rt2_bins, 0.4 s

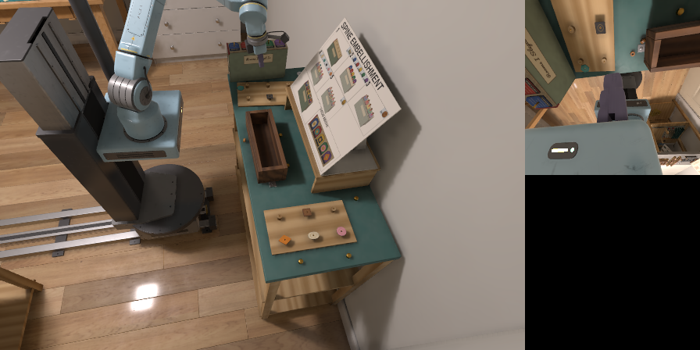R 519 84 1010, 16 1 -99, 16 -99 2, 0. Base. Camera 413 -837 1670, 8 55 -83, 99 -9 4

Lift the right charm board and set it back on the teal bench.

0 124 94 121 135 134 70 254 128 128 128
